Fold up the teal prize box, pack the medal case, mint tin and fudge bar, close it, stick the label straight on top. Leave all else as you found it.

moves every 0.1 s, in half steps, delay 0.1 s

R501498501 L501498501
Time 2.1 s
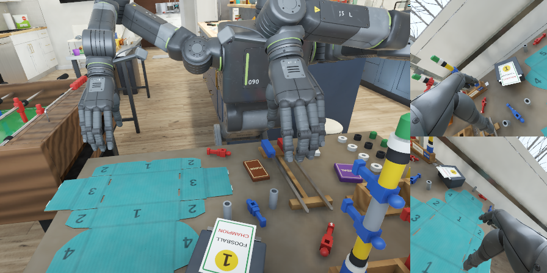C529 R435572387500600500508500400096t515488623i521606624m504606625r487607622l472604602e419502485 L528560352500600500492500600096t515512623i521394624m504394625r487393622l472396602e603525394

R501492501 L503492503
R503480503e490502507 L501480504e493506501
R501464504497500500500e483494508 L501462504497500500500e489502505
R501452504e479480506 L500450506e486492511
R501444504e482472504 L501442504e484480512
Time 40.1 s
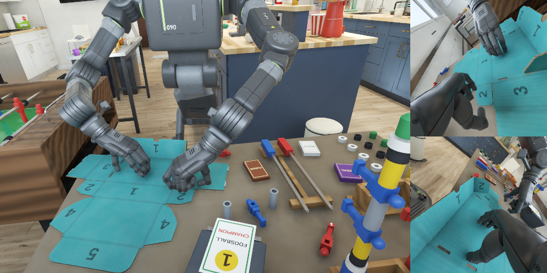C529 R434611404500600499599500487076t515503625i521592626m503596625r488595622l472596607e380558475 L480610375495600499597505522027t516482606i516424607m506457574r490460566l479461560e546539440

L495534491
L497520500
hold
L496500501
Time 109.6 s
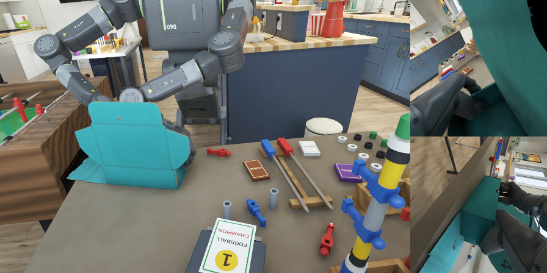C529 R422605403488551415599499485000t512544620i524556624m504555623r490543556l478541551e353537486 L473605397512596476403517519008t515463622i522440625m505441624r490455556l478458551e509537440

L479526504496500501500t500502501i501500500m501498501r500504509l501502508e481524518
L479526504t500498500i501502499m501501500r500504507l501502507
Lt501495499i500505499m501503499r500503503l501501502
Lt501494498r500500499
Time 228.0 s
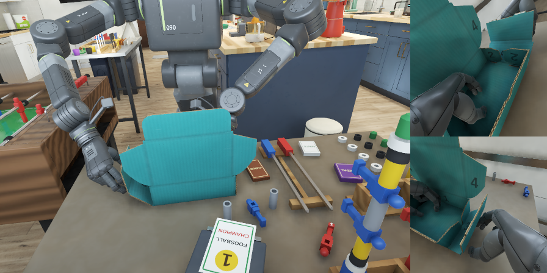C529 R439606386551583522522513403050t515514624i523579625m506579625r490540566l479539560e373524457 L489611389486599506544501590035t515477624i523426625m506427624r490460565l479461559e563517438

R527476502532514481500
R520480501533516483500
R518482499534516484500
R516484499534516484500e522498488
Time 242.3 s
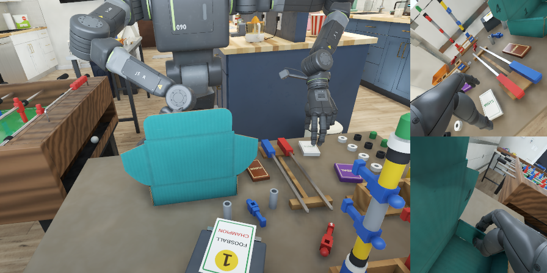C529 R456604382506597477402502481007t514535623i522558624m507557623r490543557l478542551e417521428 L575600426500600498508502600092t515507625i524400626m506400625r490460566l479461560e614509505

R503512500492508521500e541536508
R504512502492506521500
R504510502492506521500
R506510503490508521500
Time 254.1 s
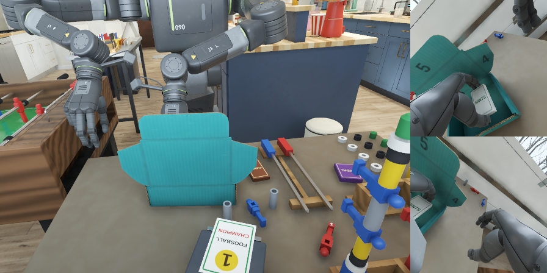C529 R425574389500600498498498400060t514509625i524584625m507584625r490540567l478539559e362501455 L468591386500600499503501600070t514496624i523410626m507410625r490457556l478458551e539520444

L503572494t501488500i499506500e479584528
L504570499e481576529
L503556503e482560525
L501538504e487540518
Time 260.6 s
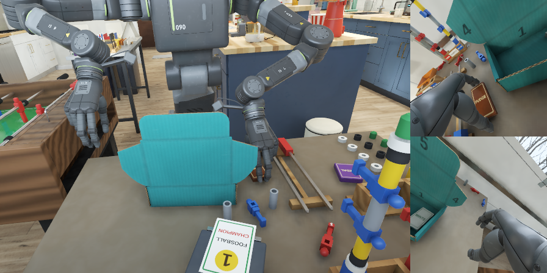C529 R425574389500600498498498400060t514509625i524584625m507584625r490540567l478539559e361501455 L527611400500600498479502598096t515510624i524398625m506396625r490460566l479461560e584540470

Li500502500
Lt500496500i500495499m500505500
Lt500501500m500505500
Lm500505500
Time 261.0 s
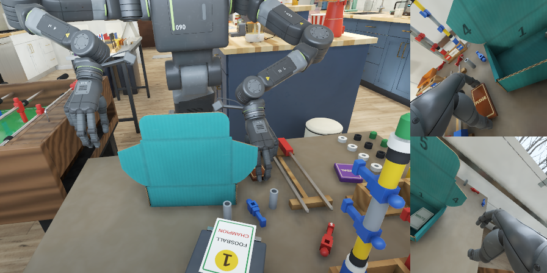C529 R425574389500600498498498400060t514509625i524584625m507584625r490540567l478539559e361501455 L527611400500600498479502598088t515505624i523402627m506401625r490460566l479461560e584540470

Lt500496501i500498499m500501500
Lt500489501i500501500m500501500r500499498l500500498
Lt500484502i500503501m500503500r500500497
Lt500487501m500506500r500500497l501500497
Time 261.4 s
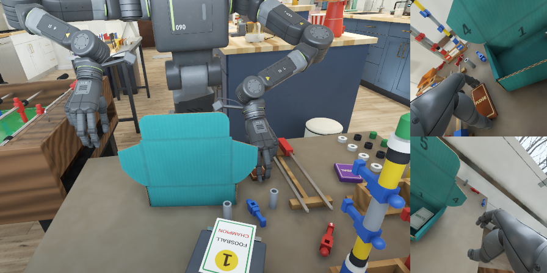C529 R425574389500600498498498400060t514509625i524584625m507584625r490540567l478539559e361501455 L527611400500600498479502598087t515504625i523401626m506402625r490460565l479461559e584540470

Lt500489501m500507500r500500497
L501498501i500503501r500500497l501499497
Lt499491501r500500497
Lr500500497l500500498
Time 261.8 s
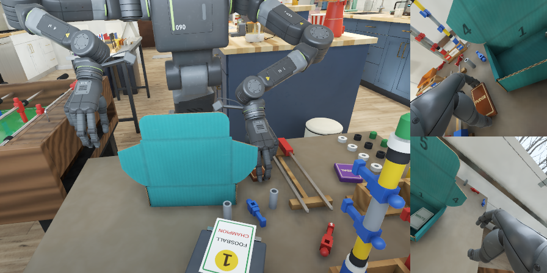C529 R425574389500600498498498400060t514509625i524584625m507584625r490540567l478539559e361501455 L527611400500600498479502598085t515501625i523400626m506401625r490460562l479461556e584540470

Lr500500497l500500498
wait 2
Lt500490501r499499498l500499498
L501496501
L501486501
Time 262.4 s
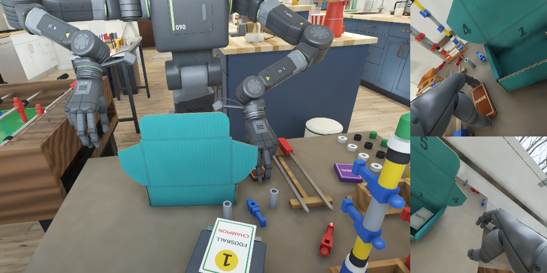C529 R425574389500600498498498400060t514509625i524584625m507584625r490540567l478539559e361501455 L527611400500600498479502598085t515501625i523401626m506402625r490460558l479460552e584540470

L501472501r500498499l500499499
L501448501
L501432501
L500444500
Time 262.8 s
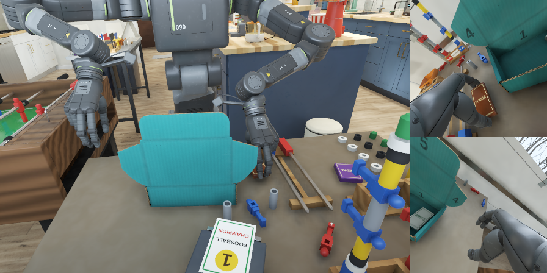C529 R425574389500600498498498400060t514509625i524584625m507584625r490540567l478539559e361501455 L527607400500600498479502598085t515501625i523401626m506402625r490458556l478459551e585538470

hold
hold
L501498501
hold
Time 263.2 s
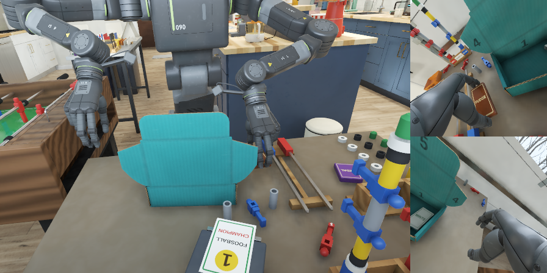C529 R425574389500600498498498400060t515509625i524584625m507584625r490540567l478539559e361501455 L527600400500600498479502598085t515501625i523401626m506402625r490458556l478458551e586535469

L499476501500502500500
L494440500500506500500e507470490
L475426494500510500500e499462479
L444444484500512500500
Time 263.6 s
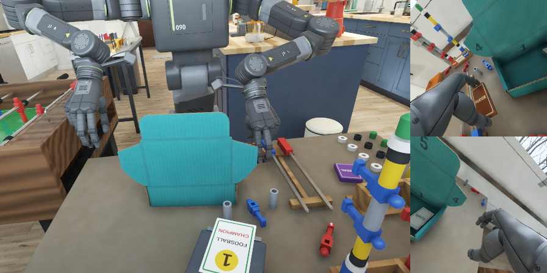C529 R425574389500600498498498400060t514509625i524584625m507584625r490540567l478539559e361501455 L526593400500600498481502598085t515501625i523401626m506402625r490458556l478458551e587533469

L414474476500514500500
L399488469500512500500
L393496469500512500500e417506447
L391498469500512500500e411502449
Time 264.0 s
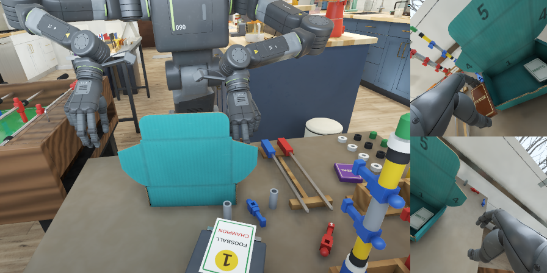C529 R425574389500600498498498400060t514509625i524584625m507584625r490540567l478539559e361501455 L510588395500600499489501599085t515501625i523401626m506402625r490458556l478458551e578531461

L392498470500512500500e408502455
L393496469497512500500e406502462
L407506472497510500500e414506474
L430524475499508501500e428512482
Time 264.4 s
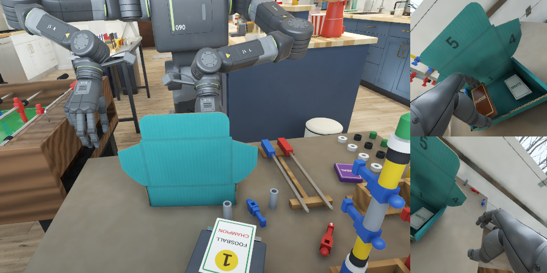C529 R425574389500600498498498400060t514509625i524584625m507584625r490540567l478539559e361501455 L489589388501600499497501600085t515501625i523401626m506402625r490458556l478458551e561532452

L460544480500506500500e448520494
L483560485e465528503
L497568491e474532511
L501574499e480534514
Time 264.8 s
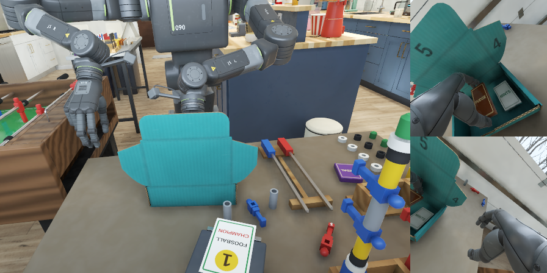C529 R425574389500600498498498400060t514509625i524584625m507584625r490540567l478539559e362501455 L481598384501600499501501600085t515501625i523401626m506402625r490458556l478458551e549535450

L501564501e481530512
L501546501e486522508
L503526503
hold
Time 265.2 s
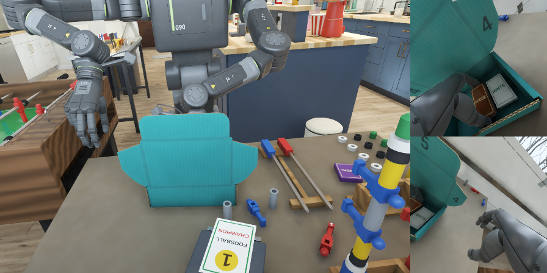C529 R425574389500600498498498400060t514509625i524584625m507584625r490540567l478539559e362501455 L481610384501600499501501600085t515501625i523401626m506402625r490458556l478458551e546540452

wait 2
Lt501493501i500502501m500506501
Lt500498500i500501500m500502500
Lt500501500i500499500m500499500
Lt500501500i500498499
Lt500501500m500498500
Lm500498500
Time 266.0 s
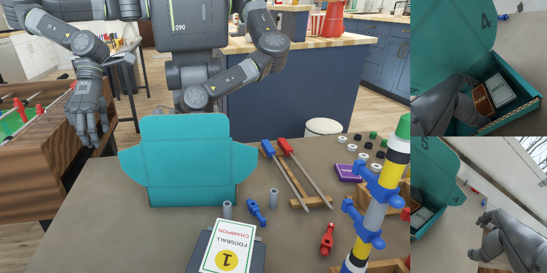C529 R425574389500600498498498400060t514509625i524584625m507584625r490540567l478539559e362501455 L481610384501600498501502600088t515504625i523401626m506401625r490458556l478458551e545541453

hold
Li500497499
L501494501t500499501
L501470501i500496499
L501442501
L501422504t500501500m500499500r500500501l500500501
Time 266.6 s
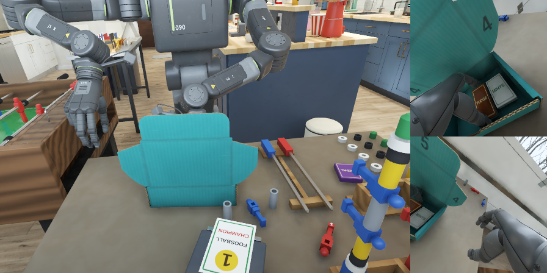C529 R425574389500600498498498400060t515509625i524584625m507584625r490540567l478539559e362501455 L481607384501600498501502600090t515504625i523400626m506399625r490458556l478458551e546541452

L503422506t500503499r500502503l501502502e519464488
L503422511t500503499r500502506l501502505e519462488
L508428514t500501499i501501500m500503500r500502509l501502508e524464491
L542450515t500498500i501503500m500504500e551476504
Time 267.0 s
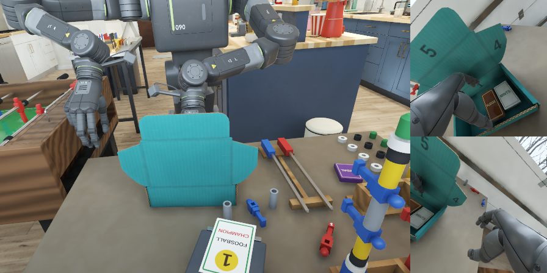C529 R425574389500600498498498400060t514509625i524584625m507584625r490540567l478539559e362501455 L481593385501600498501502600093t515506625i523398625m506398625r490460560l479460554e550534450

L582476514500502500500i501503500r500500504e580486518
L611494510500504500500t500497500i499500500e598490531
L616500512501506501500t500493501i500502501m500503500r500499499l500500499e598490537
L616498512t500499500i500501500m500501500r500499500l500500501e592488542
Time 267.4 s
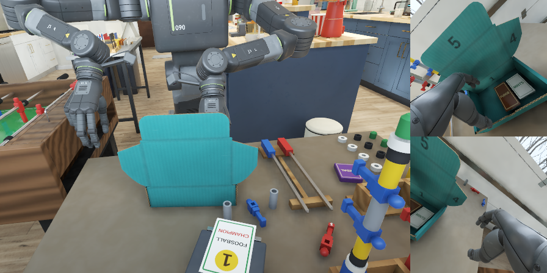C529 R425574389500600498498498400060t514509625i524584625m507584625r490540567l478539559e362501455 L497588387501600498503502600087t515503625i523400626m506402625r490460566l479461559e563531453

L613498512500504500500t500502499m500499500r500500501l500500501e588486546
L610498512500504500500t500504499i500500499m500499500r500500501l500500501
L610498512500504500500
L614498510500504500500
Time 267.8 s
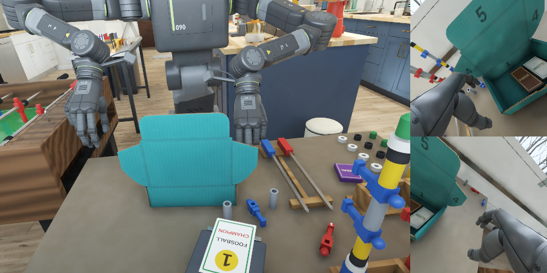C529 R425574389500600498498498400060t514509625i524584625m507584625r490540567l478539559e361501455 L518588389500600498506502600086t515503624i524402626m506402625r490460566l479461560e581528461

L614498510500504500500
L614498507500504500500e559474551
L613498506500504500500
L613498506500504500500
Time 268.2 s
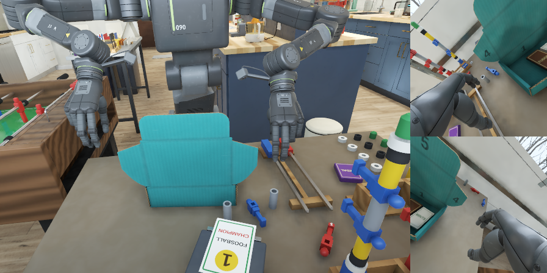C529 R425574389500600498498498400060t514509625i524584625m507584625r490540567l478539559e361501455 L540588391500600498508502600087t515504624i524402625m506402625r490459566l479461560e594525472

L613498506500504500500
L614496505500504500500
L612498504500504500500
L612498504500504500500e526478536
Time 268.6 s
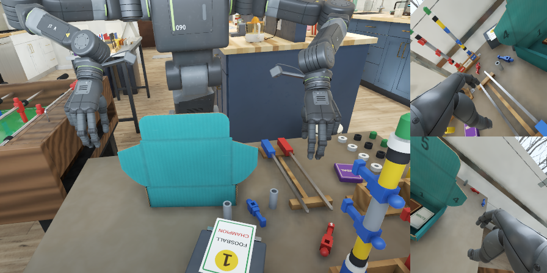C529 R425574389500600498498498400060t514509625i524584625m507584625r490540567l478539559e361501455 L562588391500600498511502599087t515504624i524402625m506402625r490459566l479461560e602521482

L612500504500504500500
L606504504500504500500
L593516505500504500500
L564546503500506500500
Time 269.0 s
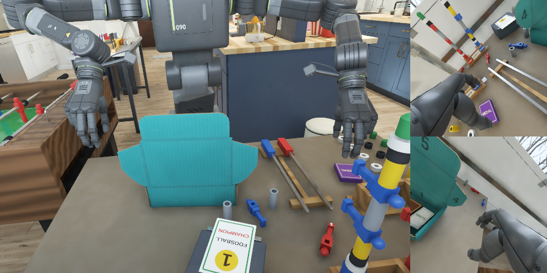C529 R425574389500600498498498400060t514509625i524584625m507584625r490540567l478539559e361501455 L583589392500600499514501599087t515504624i524402625m506402625r490459566l479461560e606518488

L531570504
L508558503
L501526501
hold
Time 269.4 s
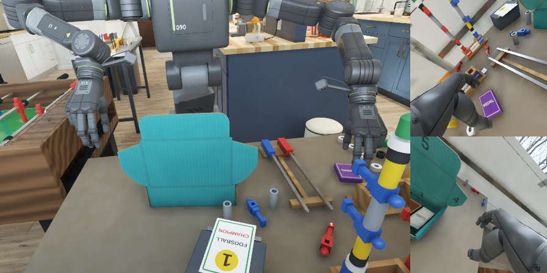C529 R425574389500600498498498400060t514509625i524584625m507584625r490540567l478539559e361501455 L590600392499600499516501599087t515504624i524402625m506402625r490459566l479461560e605522488

hold
hold
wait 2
L499496501
hold
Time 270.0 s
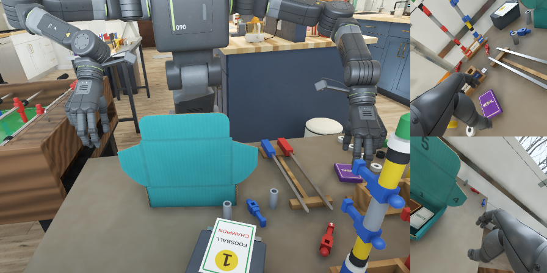C529 R425574389500600498498498400060t515509625i524584625m507584625r490540567l478539559e361501455 L589600392500600499516501599087t515504624i524402625m506402625r490459566l479461560e605523488

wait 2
L501524499t500498500i500501500
L504548499500502500500i500502500m500501500
L501560501t500499500
L501546501e486520488
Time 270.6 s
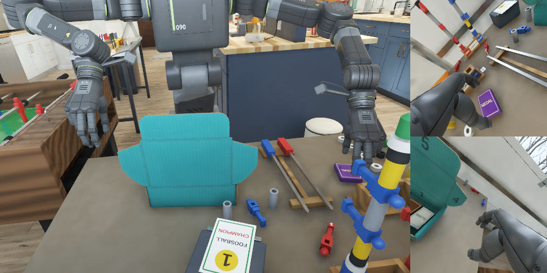C529 R425574389500600498498498400060t514509625i524584625m507584625r490540567l478539559e361501455 L590604392500600499516501599085t515503624i524403625m506403625r490459566l479461560e604525487

L500528503e492510491
hold
L499500501
Lt500496500i500503500m500503500
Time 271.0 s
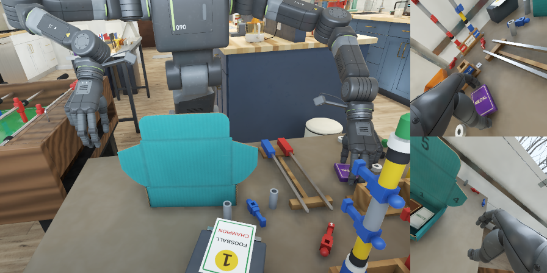C529 R425574389500600498498498400060t514509625i524584625m507584625r490540567l478539559e361501455 L590611392500600499517501599084t515503624i524404625m506403625r490459566l479461560e602528485

Lt500494500i500505500m500505500
Lt500494500i500505500m500505500
Lt500494500i500505500m500505500
Lt500494500i500505500m500505500
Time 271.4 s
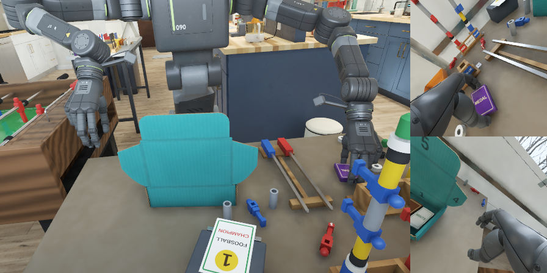C529 R425574389500600498498498400060t514509625i524584625m507584625r490540567l478539559e361501455 L590611392500600499517501599074t515497624i524409625m506408625r490459566l479461560e602528485

Lt500494500i500505500m500505500
Lt500500501i500501500m500505500
Lt500497500i500502500m500501500l500500499
Lt500491500i500503500m500502500r500500498l500500498
Lt501486499i500506500m500504499r500500497l501500497
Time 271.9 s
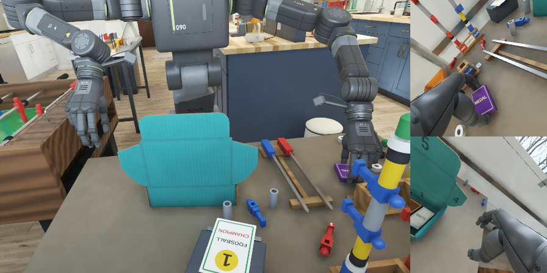C529 R425574389500600498498498400060t514509625i524584625m507584625r490540567l478539559e361501455 L590611392500600499517501599067t515495624i524412625m506412625r490459566l479461560e602528485

hold
Lt501487499i499507500m500506499r500500497l501499497
Lr500500497
Lt500488500r500500497l500500498
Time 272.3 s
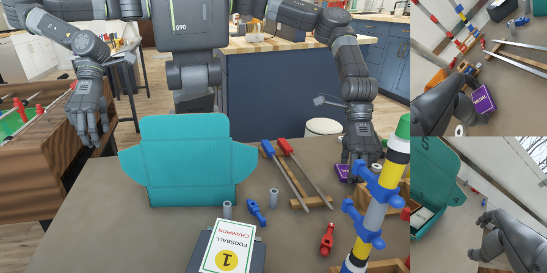C529 R425574389500600498498498400060t514509625i524584625m507584625r490540567l478539559e361501455 L590611392500600499517501599065t515492624i524412625m506412625r490460562l479460556e602528485

Lr500500497l500500498
hold
Lr500499497l500499498
hold
L501496501
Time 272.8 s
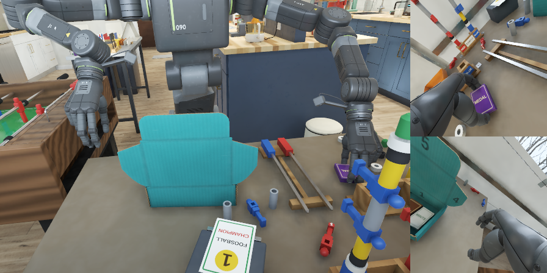C529 R425574389500600498498498400060t514509625i524584625m507584625r490540567l478539559e361501455 L590611392500600499517501599066t515493624i523412625m506412625r490459559l479460553e602528485

L501486501m500506500r499499498l500499498
L500472503
L499446501
L499430501
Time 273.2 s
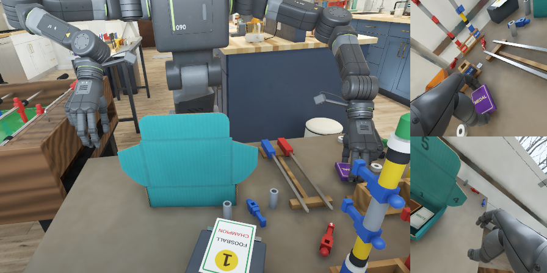C529 R425574389500600498498498400060t514509625i524584625m507584625r490540567l478539559e361501455 L590609392500600499517501599066t515493624i523412625m506412625r490458556l478459551e603527486

L500444500
hold
L499494501500500500500
L499498501
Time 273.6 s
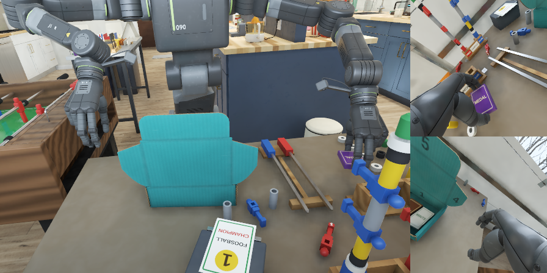C529 R425574389500600498498498400060t514509625i524584625m507584625r490540567l478539559e361501455 L590600392500600499517501599066t515493624i523412625m506412625r490458556l478459551e605523488

hold
hold
hold
L494458500500498500500
L483424500500496500500
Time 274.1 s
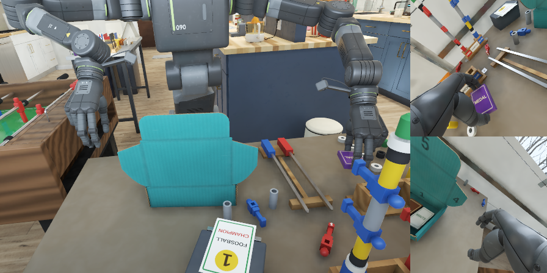C529 R425574389500600498498498400060t514509625i524584625m507584625r490540567l478539559e361501455 L590600392500600498517502599066t515493624i523412625m506412625r490458556l478459551e605523488

L455422496e508464500
L424460498500496500500
L395484494500494500500
L387494491500494500500
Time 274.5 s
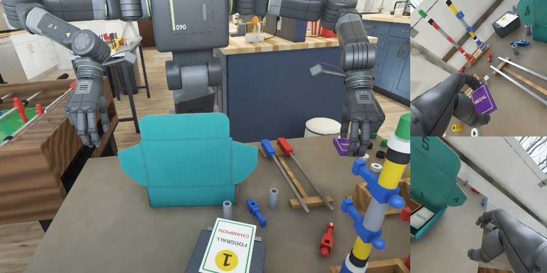C529 R425574389500600498498498400060t514509625i524584625m507584625r490540567l478539559e361501455 L582589391500600498515502599066t515493624i523412625m506412625r490458556l478459551e606518488

L381496491500494500500
L384498491
L383498493500496500500e462514448
L384498494500496500500
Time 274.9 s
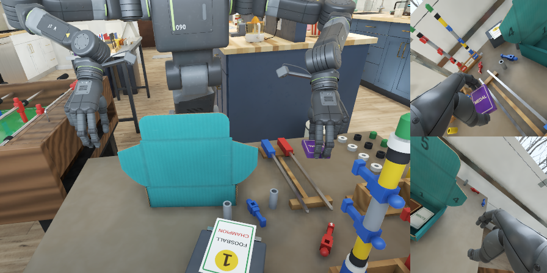C529 R425574389500600498498498400060t514509625i524584625m507584625r490540567l478539559e362501455 L560588389500600498511502599066t515493624i523412625m506412625r490458556l478459551e601520480

L383498493500494500500
L384498491500494500500
L383498493500494500500
L386498493e434514444
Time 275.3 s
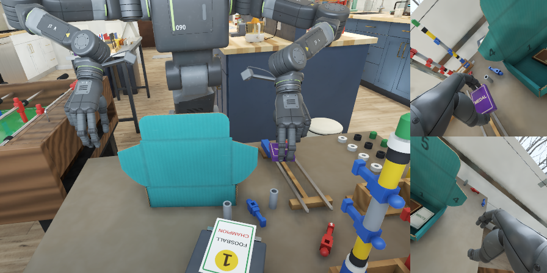C529 R425574389500600498498498400060t514509625i524584625m507584625r490540567l478539559e361501455 L537588387500600499507501600066t515493624i523412625m506412625r490458556l478459551e592524470

L386498493499496501500e428512444
L386498493499496501500e422512447
L386498493500494500500e414516450
L388500493e411514455
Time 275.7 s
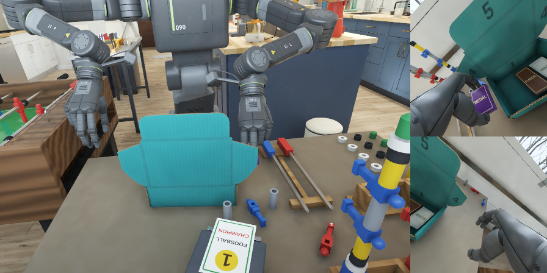C529 R425574389500600498498498400060t514509625i524584625m507584625r490540567l478539559e361501455 L515588385500600498504502600066t515493624i523412625m506412625r490458556l478459551e578527459

L410514492500496500500e419516467
L435532490
L468552489
L489566491
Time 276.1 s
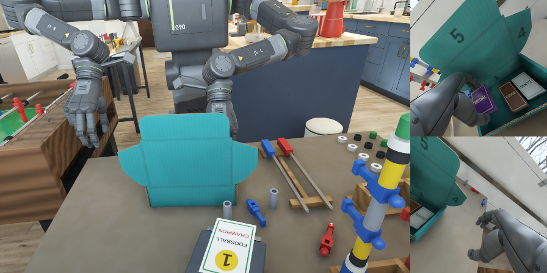C529 R425574389500600498498498400060t514509625i524584625m507584625r490540567l478539559e361501455 L497591383500600499502501600066t515493624i523412625m506412625r490458556l478459551e563530453

L502574496
L503570500
L501556501
L501538501e487514501
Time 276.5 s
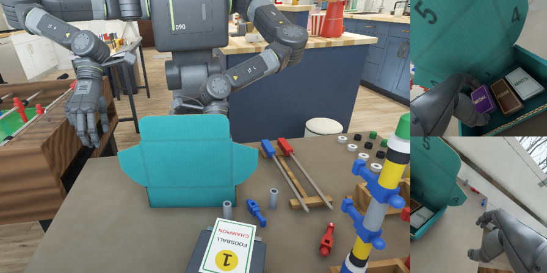C529 R425574389500600498498498400060t515509625i524584625m507584625r490540567l478539559e362501455 L495605382500600499502501600066t515493624i523412625m506412625r490458556l478459551e558537454

L501518501
hold
hold
hold
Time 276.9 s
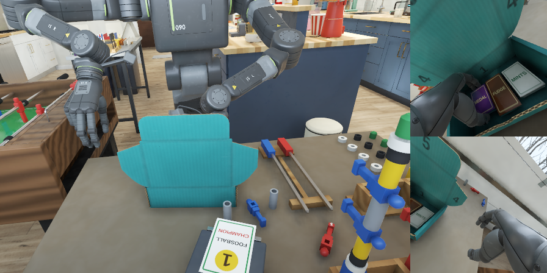C529 R425574389500600498498498400060t514509625i524584625m507584625r490540567l478539559e361501455 L495610382500600499502501600065t515493624i523412625m506412625r490458556l478459551e556539454

hold
hold
hold
L504498502
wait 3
Lt501494500i500503500m500503500
Lt500501500i500501500m500501500
Li500499500m500499500
Lt500501500i500498500m500498500
Lt500501500i500497500m500497500
